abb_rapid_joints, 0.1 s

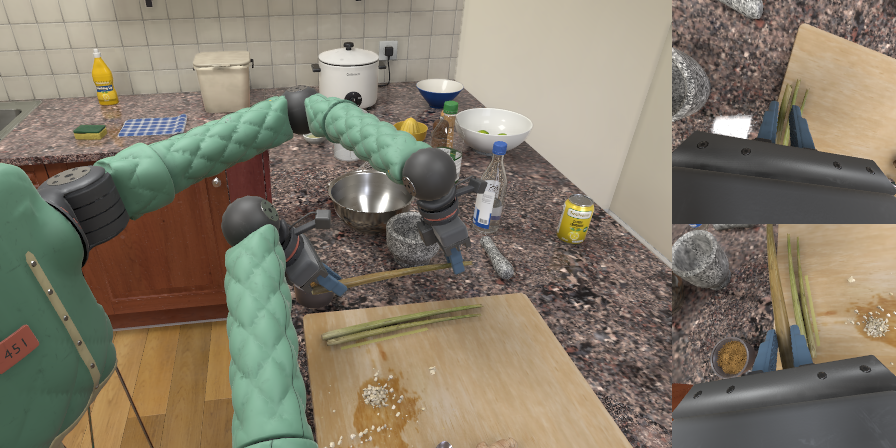R joints 81 8 -75 124 -132 96 73, 563 251 141, 56 37 -75, 55 -83 0, 19. L joints 101 62 -92 113 -102 90 77, 766 369 137, 31 15 -94, 44 -90 0, 17. Torso joints 599. Camera 732 -424 712, -20 82 -54, 97 24 -1
T_ROB_R: MoveAbsJ [81.0,7.8,-75.3,123.9,-132.0,96.4,73.0], vmax, fine, tool0;
T_ROB_R: g_MoveTo 19.4;
T_ROB_L: MoveAbsJ [100.9,61.6,-92.0,113.2,-102.4,90.4,76.9], vmax, fine, tool0;
T_ROB_L: g_MoveTo 16.8;
Set_torso [598.8];

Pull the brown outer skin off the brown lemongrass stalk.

T_ROB_R: MoveAbsJ [81.0,7.7,-75.4,123.3,-132.3,95.9,72.6], vmax, fine, tool0;
T_ROB_R: g_MoveTo 13.4;
T_ROB_L: MoveAbsJ [100.6,61.6,-92.1,113.1,-102.6,90.1,76.9], vmax, fine, tool0;
